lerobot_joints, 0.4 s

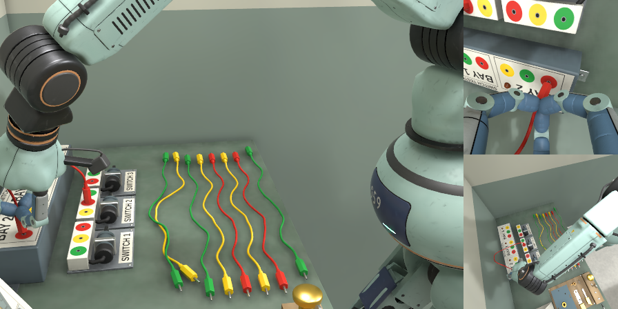R joints -15 46 74 -35 44 -28, 652 82 98, 31 -30 -90, 43 89 -15, 1, tips 0 -10 133, 5 3 131, -8 6 133. Torso joints 273. Base. Camera 455 749 483, -14 -90 -42, -99 15 0
{"j1.pos": -14.8, "j2.pos": 46.4, "j3.pos": 73.7, "j4.pos": -35.3, "j5.pos": 43.9, "j6.pos": -27.6, "grip.pos": 0, "thumb_x.pos": 0.0, "thumb_y.pos": -9.6, "thumb_z.pos": 132.9, "index_x.pos": 4.7, "index_y.pos": 2.7, "index_z.pos": 130.9, "middle_x.pos": -8.1, "middle_y.pos": 5.9, "middle_z.pos": 133.1, "t1.pos": 272.7, "forward.pos": 0.0, "left.pos": 0.0, "turn_left.pos": 0.0}

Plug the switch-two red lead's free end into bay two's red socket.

{"j1.pos": -14.6, "j2.pos": 48.3, "j3.pos": 72.9, "j4.pos": -35.7, "j5.pos": 43.0, "j6.pos": -27.0, "grip.pos": 0, "thumb_x.pos": 0.0, "thumb_y.pos": 0.3, "thumb_z.pos": 125.9, "index_x.pos": -5.2, "index_y.pos": -3.3, "index_z.pos": 122.9, "middle_x.pos": 5.0, "middle_y.pos": -3.1, "middle_z.pos": 122.1, "t1.pos": 272.3, "forward.pos": -0.1, "left.pos": 0.0, "turn_left.pos": 0.0}
